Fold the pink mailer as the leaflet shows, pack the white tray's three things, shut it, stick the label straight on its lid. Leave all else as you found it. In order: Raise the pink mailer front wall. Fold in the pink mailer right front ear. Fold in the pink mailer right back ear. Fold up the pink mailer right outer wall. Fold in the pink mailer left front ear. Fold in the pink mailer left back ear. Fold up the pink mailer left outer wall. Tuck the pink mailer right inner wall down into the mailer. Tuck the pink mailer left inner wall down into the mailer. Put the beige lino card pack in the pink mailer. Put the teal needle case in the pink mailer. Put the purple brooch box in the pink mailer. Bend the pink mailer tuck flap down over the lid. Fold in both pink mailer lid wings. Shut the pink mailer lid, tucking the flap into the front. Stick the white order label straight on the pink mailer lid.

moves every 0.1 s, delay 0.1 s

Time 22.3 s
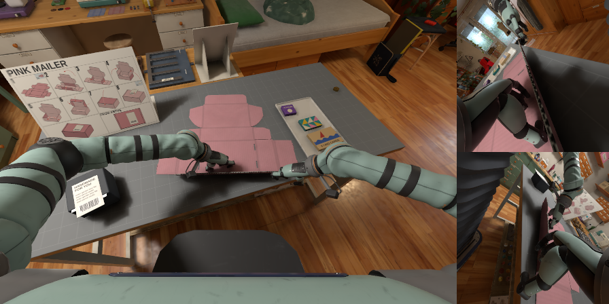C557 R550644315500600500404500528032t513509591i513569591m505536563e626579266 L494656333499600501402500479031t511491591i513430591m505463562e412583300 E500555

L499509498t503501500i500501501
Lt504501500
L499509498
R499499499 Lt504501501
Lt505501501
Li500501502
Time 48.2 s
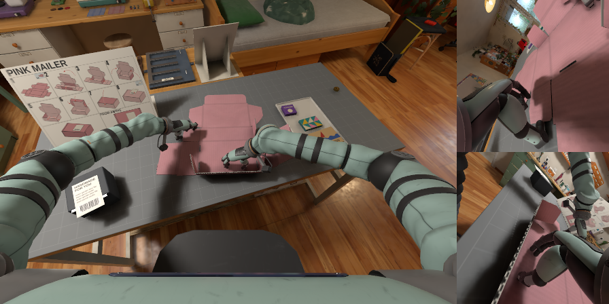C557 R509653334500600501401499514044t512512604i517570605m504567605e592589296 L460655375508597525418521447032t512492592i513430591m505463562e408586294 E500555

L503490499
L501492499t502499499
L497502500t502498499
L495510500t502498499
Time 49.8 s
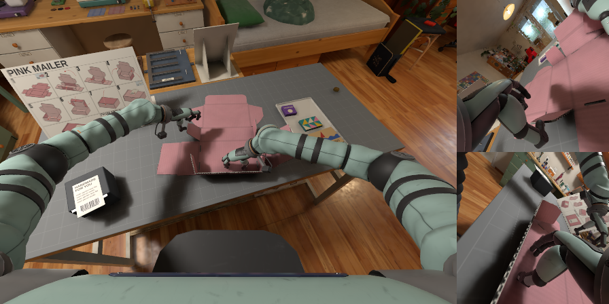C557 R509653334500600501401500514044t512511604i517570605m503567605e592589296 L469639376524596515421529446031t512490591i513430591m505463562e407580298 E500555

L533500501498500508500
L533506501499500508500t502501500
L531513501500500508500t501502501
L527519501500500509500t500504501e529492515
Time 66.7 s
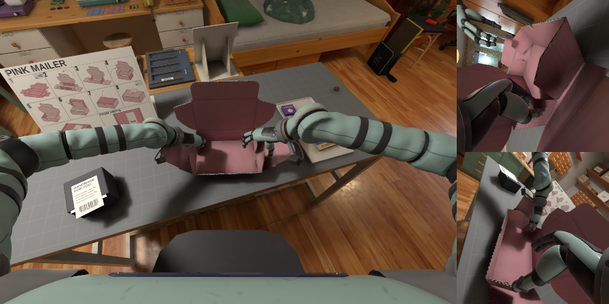C557 R531621331494600507416491554071t513498605i518581605m503581606e621571279 L472645353499590543400502494000t512466604i516456604m504456604e397574293 E500555

R562496493504530505500
R558498493504527504500
R549502494503521503500 Li501511495
R539508496502515502500
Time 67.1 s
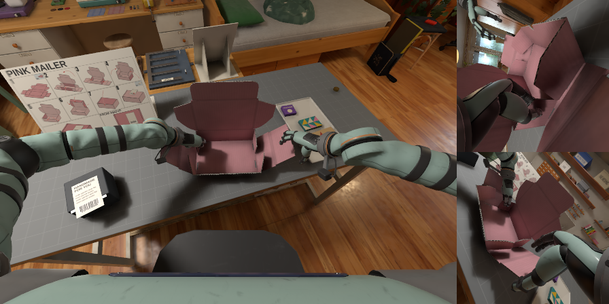C557 R557620329491598516447482583071t513498605i518581605m503581606e633566258 L472645353499590543400502493000t512466604i516456604m504456604e397574294 E500555

R529517497501510501500
R520525497501506500500 Li499509496
R511527498
R502524498500501500500
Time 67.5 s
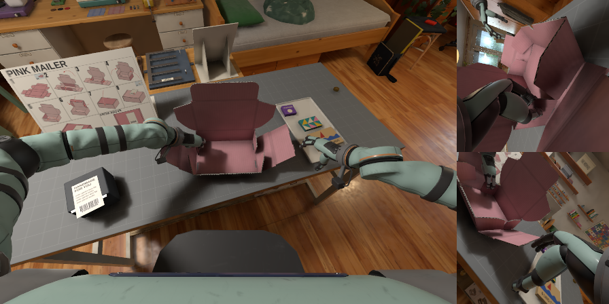C557 R569629328492598519459479589071t513498605i518581605m503581606e634570250 L472645353499590543400502493000t513467604i519456604m504456604e397574294 E500555

R491513498502502501500
R482500497505504501500
R475492496508506502500
R472490495511508504500
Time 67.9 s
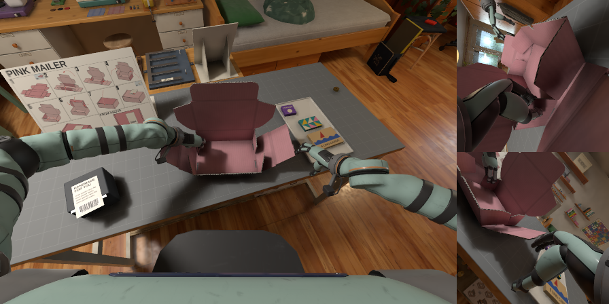C557 R564633327491597524463474589071t513498605i518581605m503581606e629582246 L472645353499590543400502493000t513467604i519456604m504456604e397574294 E500555

R472494495512508504500
R472499496512508503500
R470502497512508503500e462546481
R468504496511508503500e458542483
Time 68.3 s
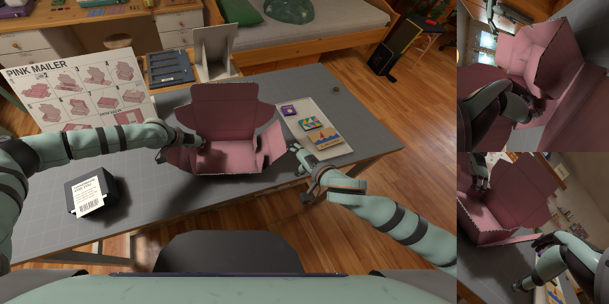C557 R552631326489590542477457587071t513498605i518581605m503581606e616603238 L472645353499590543400502493000t513467604i519456604m504456604e397574294 E500555

R466505496507508501500e455537487
R465503496504508500500e453532493
R465503496502508500500e454526494
R468504498502507500500e457521497
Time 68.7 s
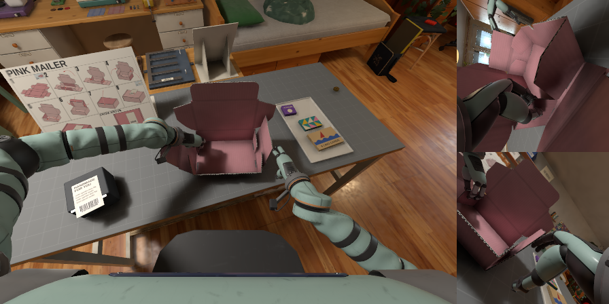C557 R539633325493586551487448585071t513498605i518581605m503581606e600615234 L472645353499590543400502493000t513467604i519456604m504456604e398574294 E500555

R478501505501504500500e471512505 L500502499
R489499511499501500500e486506513 L500504498
R493499515498500500500e492503517 L501505498
R494499516498499500500 L501505497
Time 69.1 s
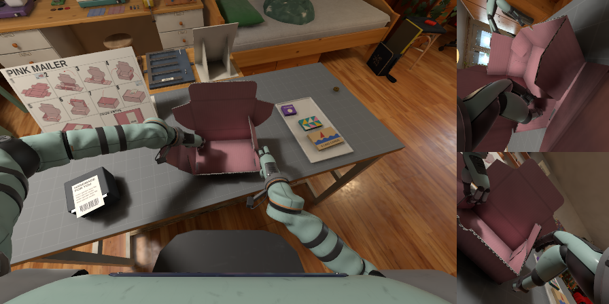C557 R529634328497585552493448585070t513498605i516580606m503581606e587621236 L472645353499590543400502493000t513467604i519456604m504457604e398575294 E500555

R493500515498499500500i503501499 L500506497t504482493m500504498
R491501513497499500500 L500506497
R488504508497499500500 L499506497
R487507504497499500500i504501500
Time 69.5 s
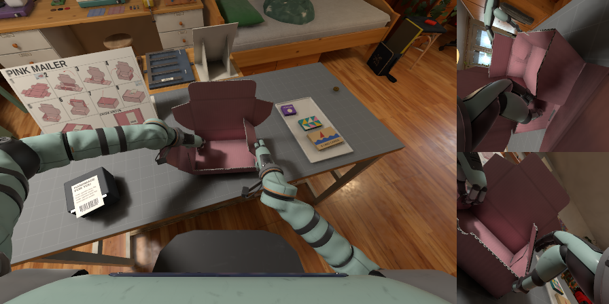C557 R526634334497587550494450586071t512497604i516580605m503581606e583622242 L472646353499590544400502493000t512467604i519456604m504457604e397575294 E500555

R491505502t501502500i504500501 L500506497
R496502501498499500500i504499501
R499500500t501503500i504498501 Lt503482492i498510496
Ri504497501
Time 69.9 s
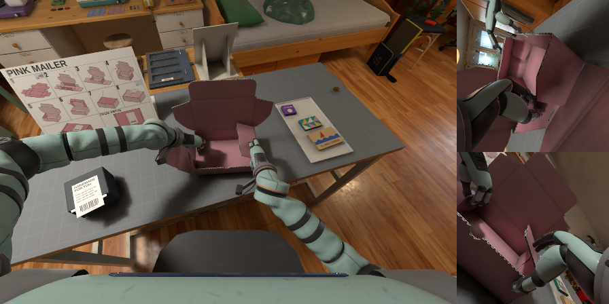C557 R523636335497588547494452588073t512497604i517583604m503581606e580623244 L472646353499590544400502493000t512467604i519456604m504457604e398575294 E500555

hold
Rt502503501i503496501
hold
Rt502502501m500501500
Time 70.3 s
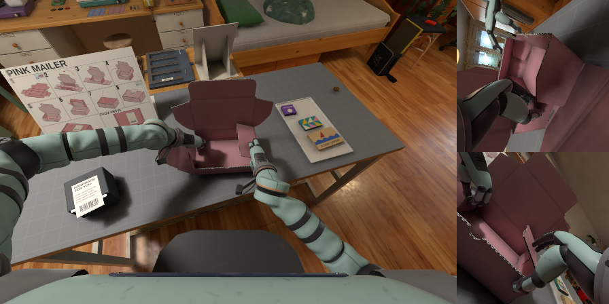C557 R523636335497588547494453588072t512497604i518583605m503581606e579623244 L472646353499590544400502493000t511467604i518456605m504457604e397575294 E500555

R498501502
R495503504
R494503505
R495503506499499499500i502498501
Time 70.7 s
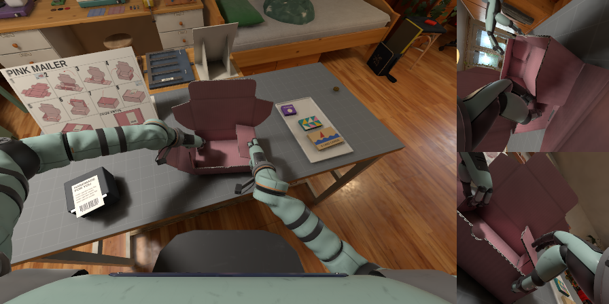C557 R522636336497588547494453588072t513497604i519581605m503581606e579623245 L472646353499590544400502493000t511467604i518456605m504457604e397575294 E500555

R499499506488496498500i502499501e498497518
R503493504474492497500i501500501e494495531
R504490503470488496500e491494536
R505491503473484495500t500502501
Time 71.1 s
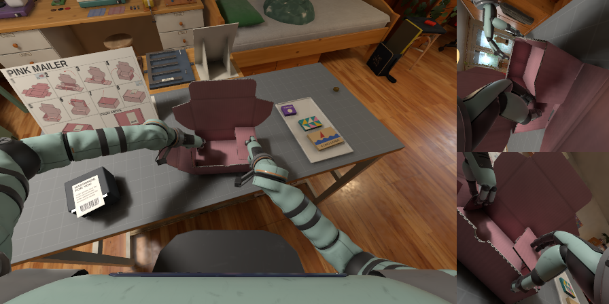C557 R521636337497595530488470595072t514497605i520581606m503582605e577622252 L472646353499590544400502493000t511467604i518456605m504457604e398575294 E500555

R508494505482477495500i499500500
R510497506491468497500t499499500i499500500
R512499507496464498500t499498499
R513500509498464499500i499501499
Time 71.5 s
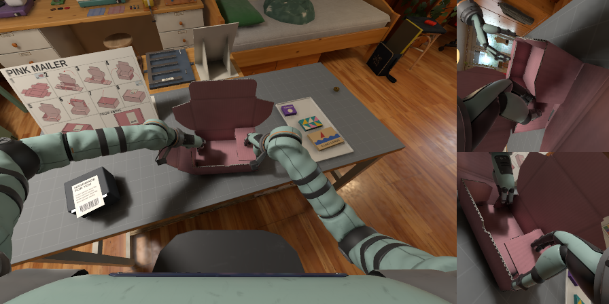C557 R524634338500600503454498589070t514498605i519581606m503581605e581617265 L473646352499590544400502493000t511467604i518456605m504457604e398575294 E500555

R512501511499464501500m500501500e523479522
R510502513500464503500m500502500e515482520
R509504514501465505500e507484520 Lt505483493i498511495
R508506514502465507500e500486522
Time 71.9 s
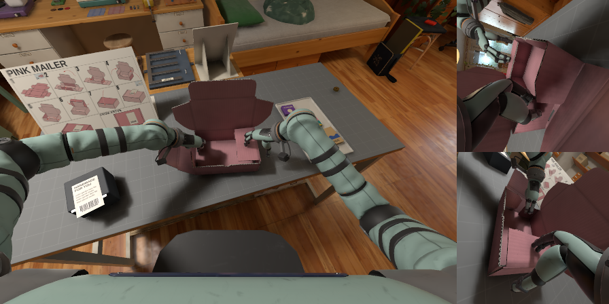C557 R528635343497600502411496545072t513497604i518582605m504581605e591607277 L472646352499590544400502493000t511467604i518456605m504457604e398575294 E500555

R506507515501465508500m500502501e492485526
R504507516500466508500m500502501e483483532
R502508512500478505500e485487523
R501512505500492500500
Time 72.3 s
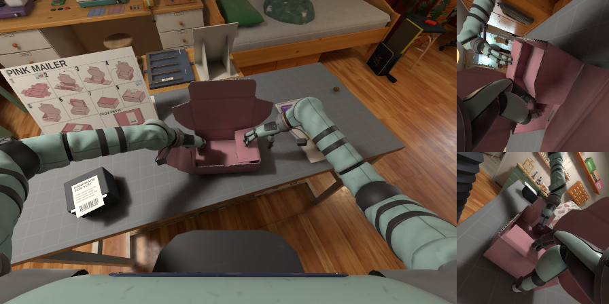C557 R529638349484599499401484495074t513497604i518582605m504584605e586601287 L473646352499590543400502493000t511466603i516456605m504457604e397575293 E500555

R501514501501499497500m499498500
R501514500501500496500
R500515500501500494500
R500515500501501493500i500498501m500498501
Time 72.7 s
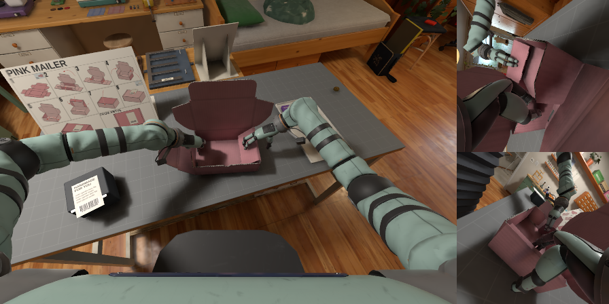C557 R529643350487599499401487491074t513497604i518583605m503584605e584601288 L473646352499590544400502493000t511466603i516456605m504457604e398575293 E500555

R500509500500501495500 Li501512494
hold
Ri499497500
Rm501498500
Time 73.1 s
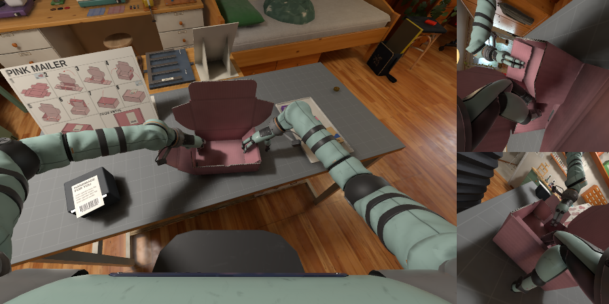C557 R529648349493600499401493492074t513497604i518583606m503583606e583602288 L473646352499590543400502493000t511466603i516456604m504457604e398575293 E500555

hold
hold
R496500499t500504500i500499500m500501500
R490500499t500505500
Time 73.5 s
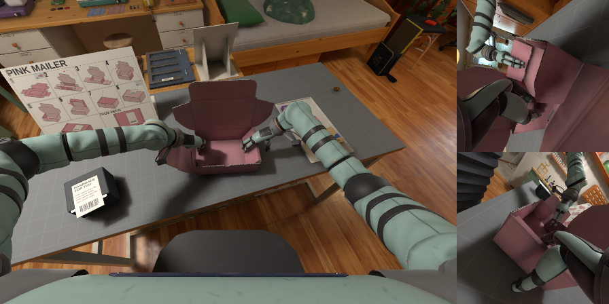C557 R529648349494600499401494492073t513497604i517582605m504582606e582602288 L473646352499590543400502493000t511466603i516456604m504457604e398575293 E500555

R487499499t500505500
R487499499t500505500
R487499498t499505500
R488499498t499505500
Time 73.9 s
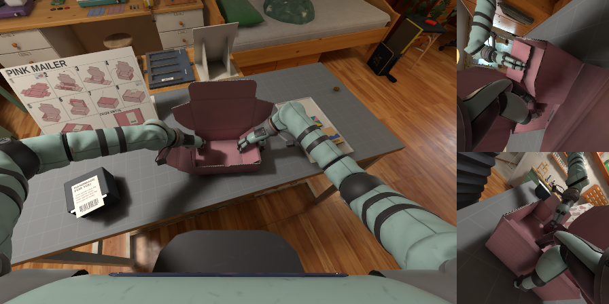C557 R524648349494600499401494492067t513502604i517582605m504583606e580602289 L473646352499590543400502493000t511466604i516456604m504457604e397575293 E500555

Rt500505500
R498499500t501516500i500489501m500496500
R499499500t502531496i500478501m500490500
R500499500t503543489i500471498m500486499
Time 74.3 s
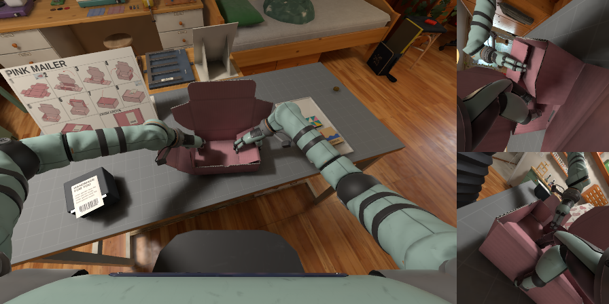C557 R521648349494600499401493492065t513504604i517580605m504582606e578602289 L472646352499590544400502493000t511467604i516456604m504457604e397575293 E500555

Ri499475498
R499498499t503539485i499474494m500487498
R500497499t502532485i499477491m500484496
R499497500t502531485i500478491m500486497 Lt501483493i500514494m500501499
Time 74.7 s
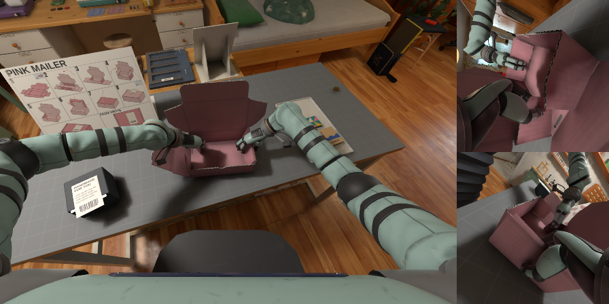C557 R522649349494600499400494492024t515527602i517559605m504567604e579602289 L472646352499590543400502493000t514467604i516454605m504459603e397575293 E500555

R498497500t502530485i500478491m500491498
R498497500t502530485
R499497500m500495499 Lt500483493i503515493
R500497500
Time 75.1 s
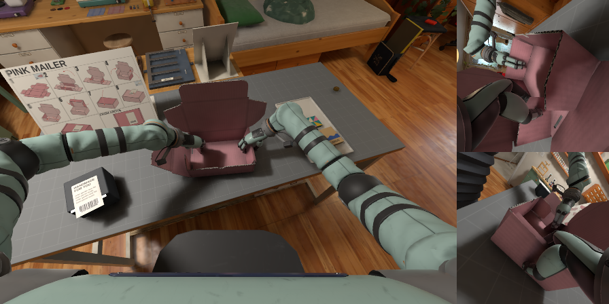C557 R523649349494600499400494492014t514530602i516556604m504557603e579602289 L472646352499590543400502493000t513467604i514455604m504459603e397575293 E500555

Ri501479491
R500498501t502527485i501478491m500494498
R501498501
R501497500 Lt499483493m500501500
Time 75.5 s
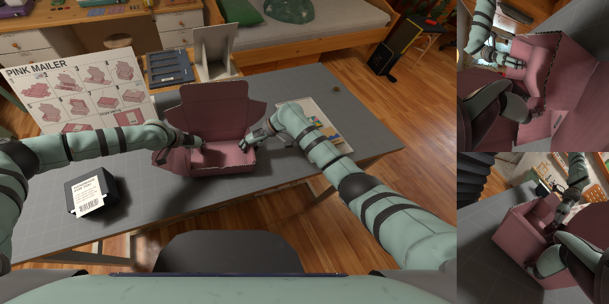C557 R523649349494600499400494492012t514532602i518556604m504557603e579602289 L472646352499590543400502493000t513467604i514455604m504459603e397575293 E500555

R501497500
R502498500
R503498500
Rt501525487m500493497 Lt498483493
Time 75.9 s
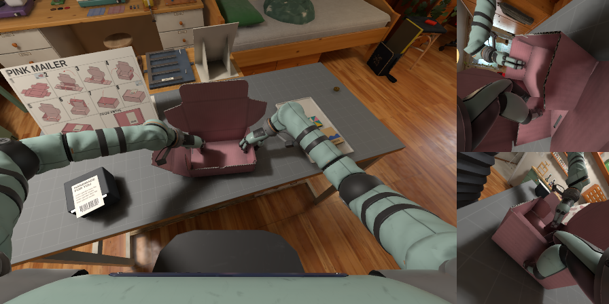C557 R524648349494600499400494492012t514533602i518557605m503558603e580602289 L473646352499590543400502493000t513467604i514455604m504459603e398575293 E500555

R503498499
R503498499
R503498500
R503498500
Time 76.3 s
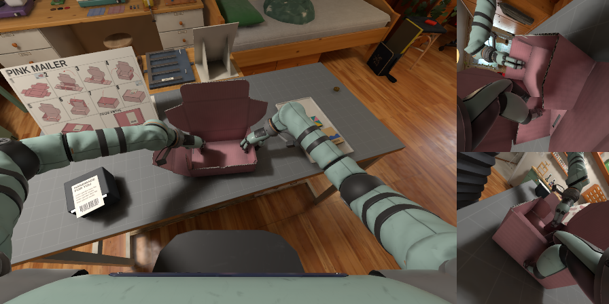C557 R525648349494600499400494492011t514533602i518557605m503558603e581602289 L473646352499590543400502493000t512467604i514455604m504459603e398575293 E500555

Lt497484493
R502499500t500523488i499477490m501492497
R503499500
R503498499
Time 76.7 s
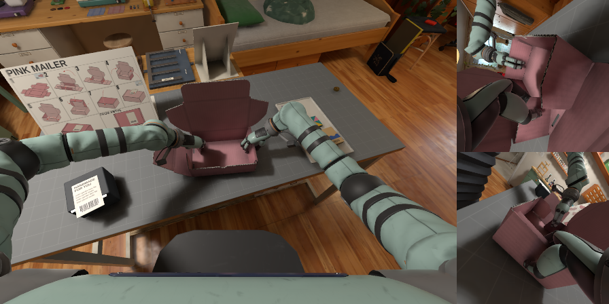C557 R526648349494600499400494492011t515533602i522556605m504557603e581602289 L473646352499590543400502493000t511467604i514455604m504458604e398575293 E500555

R503498499
hold
R502499499
R503499499
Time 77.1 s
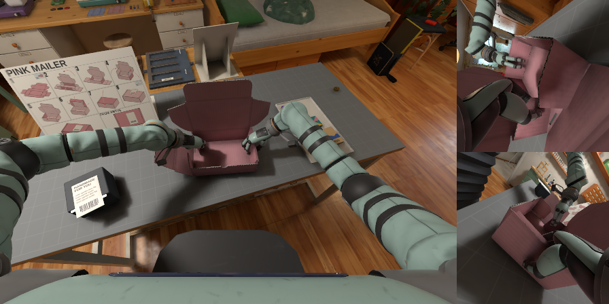C557 R526648349494600499400494493010t515533602i525555604m504556603e581602288 L473646352499590543400502493000t511467604i514455604m504458604e398575293 E500555

R504498499
R503498499
hold
R503499500t500524487i492478490
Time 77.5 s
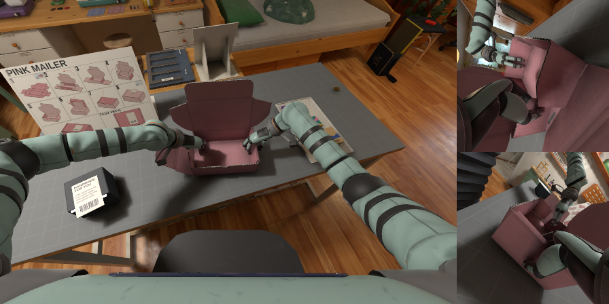C557 R527648349494600499400494493010t515533602i525555604m504556603e582602288 L473646352499590543400502493000t510467603i514456604m504457604e398575293 E500555

hold
R503498499
hold
hold
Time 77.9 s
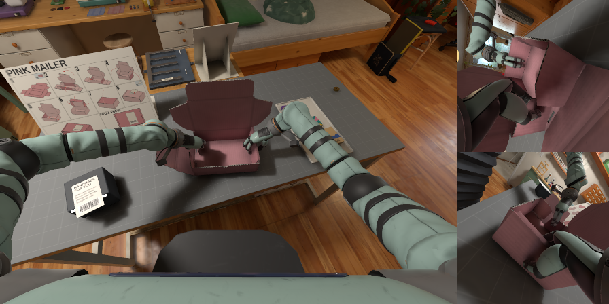C557 R528648350494600499400494493010t515533602i523555604m504556603e582602288 L473646352499590543400502493000t510467603i514456604m504457604e398575293 E500555

hold
L501499499500500500500
Rt501523488i494477489 Lt498484494i502513495m500504498
hold
hold
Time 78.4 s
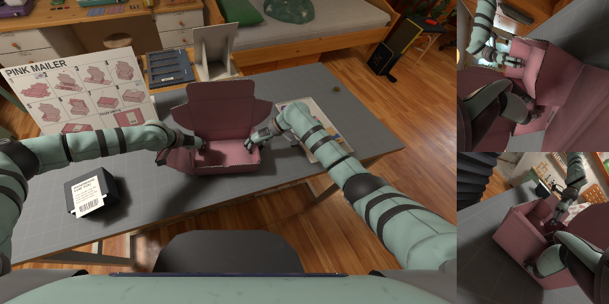C557 R528648349494600499400494493010t514533602i521555604m504556603e582602288 L473646351499590543400503493000t510467604i514456604m504457604e397575292 E500555

hold
L500498499
hold
L501499499
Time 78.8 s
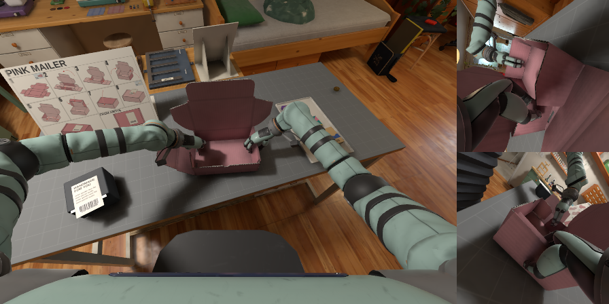C557 R528648349494600499400494492010t514533602i519555604m504556603e582602288 L473646351499590543400502493000t509468604i514456604m504457604e397575292 E500555

hold
hold
Ri498479491 Lt499485493m500503498
Rt501517493i498483494m501496498 Lt499493497i502505498m500501499
Rt500512495i497486494m501497498 Lt500501500i500499500m500499500
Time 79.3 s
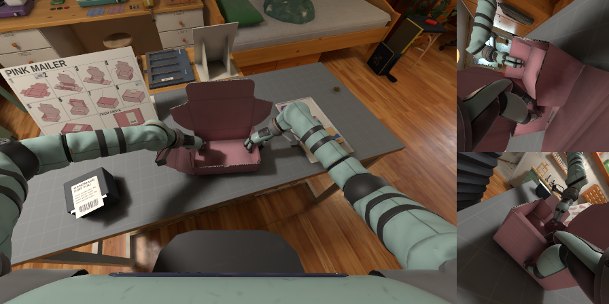C557 R528648349494600499400494492010t514533602i520555604m504556603e582602288 L473646351499590543400502493000t509468604i514456604m503457604e397575292 E500555

Rt500509497i496487495m500499499
Rt500508497i498489496m499500500 Lt500501500i499498500m500498500
Rt501507497i499491497m500501500 Lt500502500i499498500m500498500
Rt502510497i500489497m500498500 Lt500504500i499496500m500496500
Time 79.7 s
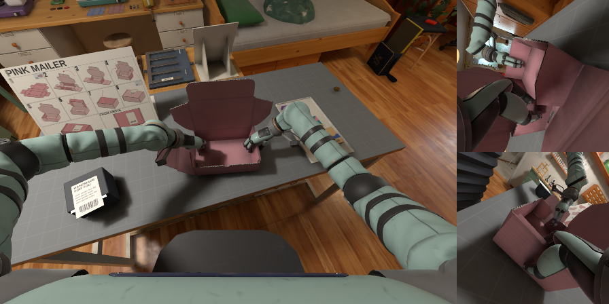C557 R528648349494600499401494492012t512531603i517555604m504556602e582602288 L473646351499590543400502493002t510470604i514455605m503456604e397575292 E500555

Ri500490497 Lt501509500i500490500m500489501
Lt502513500i501485501m500485501
Rt502509497 Lt502511500i502487501m500487501
Lt502507500m500492500
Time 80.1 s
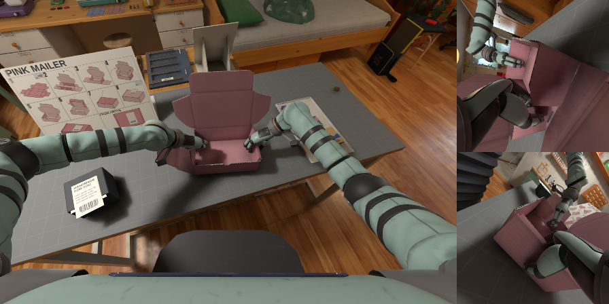C557 R528648349494600499401494492013t512531603i517555604m504556603e582602288 L473646351499590543400502493025t511480604i514442605m503443605e397575292 E500555

Rt502509498 Li503497500
Rm500499500
Ri499491497 Li502499500
Rt502510497m500498500
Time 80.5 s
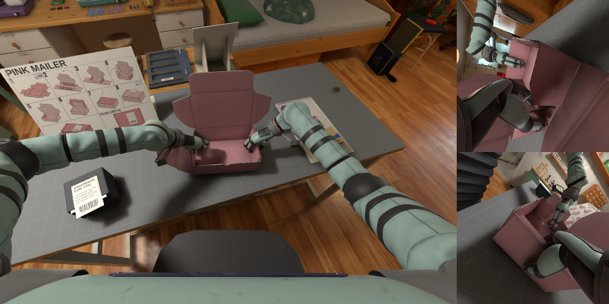C557 R528648349494600499401494492013t512530604i517555604m504556603e582602288 L473646351499590543400502493034t512485604i517438605m503437605e397575292 E500555

R500500499 L495498498499500500500
R500502499500500502500 L488499497497500500500
R500502498500500503500 L486498493496499500500
R500503498500500503500 L488496488495499500500
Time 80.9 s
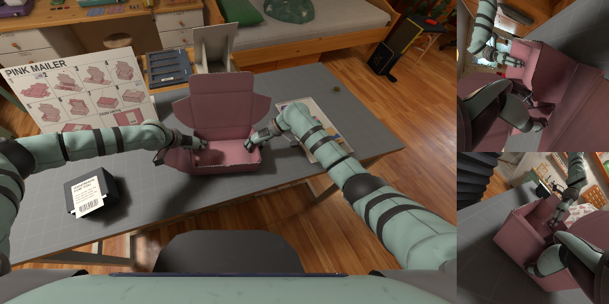C557 R528649349493600499401493492013t512530604i516555604m504556603e582602287 L470646351499591541400502493035t512485604i518437605m503437605e396573292 E500555

R500504498500500503500 L490497484494499500500
R500505498500500503500 L494498482493499500500
R499506498500500503500 L499499481493499500500
R499507498499501503500 L502499482494498500500
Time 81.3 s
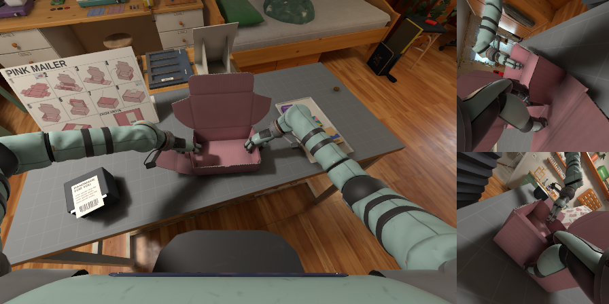C557 R528650349488599499401488492012t512531604i516554604m504556603e582603287 L466645344499594533400502491035t512485604i518437605m503437605e392570291 E500555

R499508498499500503500 L503500482495499500500
R499509498500500502500 L504500483496499500500
R499507498500500501500 L503499488497499500500
hold
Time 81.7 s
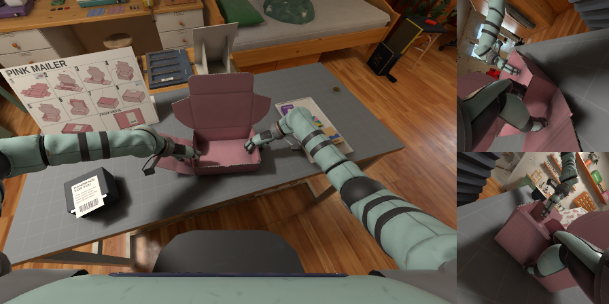C557 R528652349484599499402484493012t512530604i516554604m504555603e581604287 L467646337498597526401501489035t512485604i518437605m503437605e390570289 E500555

R498505498t503510497i501493499m500498499 L500499499
hold
Lt500499500i500502500m500501500
Lt500495500i500505500m500505500
Li500505500
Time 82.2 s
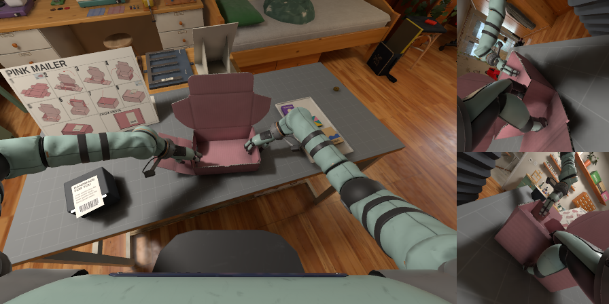C557 R528652349483599499402483493012t513530604i517554604m504555603e580604287 L467646335498597524401501489035t512485604i518437605m503437605e390570289 E500555

Lt500495500i500506500m500505500
Lt500496500i500506500m500505500
Lt500496500i500506500m500505500
Lt500496500i500506500m500505500
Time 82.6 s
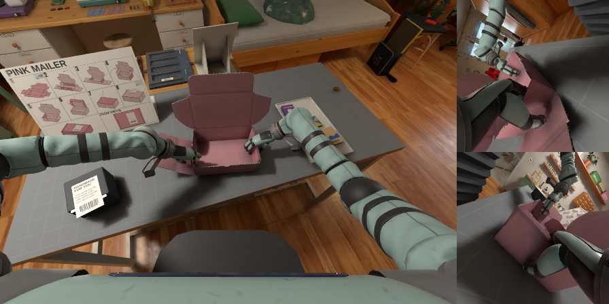C557 R528652349483599499402483493012t513530604i517554604m504555603e581604287 L467646335498597524401501489022t513479604i518444606m503444605e390570289 E500555

Lt500496500m500505500
Lt500496500i500501499m500505500
Lt500496500i500500499m500505500
Lt500496500m500505500
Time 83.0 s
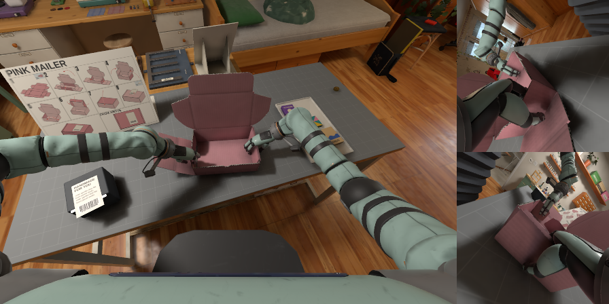C557 R527652349483599499402483493012t513530604i517553604m504555603e580604287 L467646335498597524401501489012t513474604i518447606m503450605e390570289 E500555

Lt500495500m501500500
Lt500495500m500499499
Rt503512496 Lt500495500
Lt500495500
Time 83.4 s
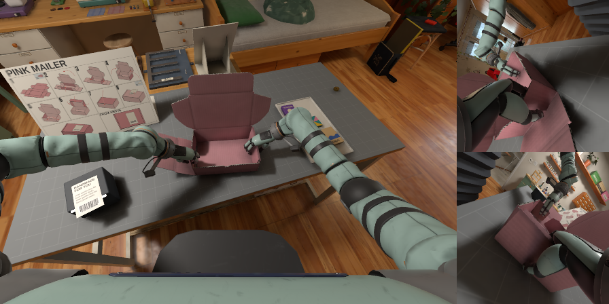C557 R527652349483599499402483493012t513530604i517553604m504555603e580604287 L467646335498597524401501489007t513468605i518447605m503450605e390570289 E500555

Lt500495500
Lt500497498i500503499m500502499
Lt501492496i499507498m500504499
Lt502487493i499511496m501506498
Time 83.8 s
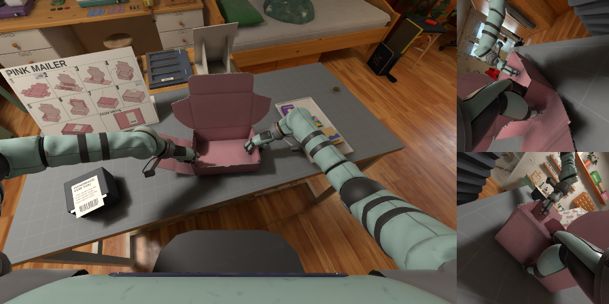C557 R527652349483599499402483493012t513530604i517553604m504555603e580604287 L467646335498597524401501489002t513464604i518447605m503450605e390570289 E500555

L500500501
L499503502t501489495
L499505503t500492497i500507498m500503499
L499506504t500491496m500504498
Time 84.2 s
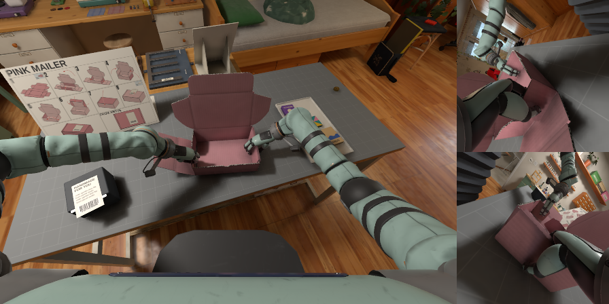C557 R527652349483599499402483493012t513530604i517553604m504555603e580604287 L467646336498597525401501489000t514461602i517450604m504452604e390570289 E500555

L499507504t500489495i500509497
Lt500487494i499510497m500505498
L498505502500500500500
hold
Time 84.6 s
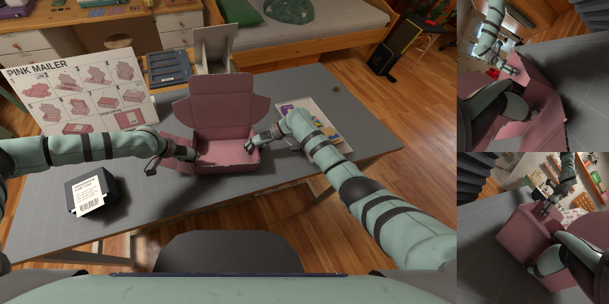C557 R527652350483599499402483493011t513530604i517553604m504555603e580604288 L467647337498597525401501489000t514461602i518450604m504452604e391571290 E500555

Li500510496
hold
L500505502
L502505503
L502505503
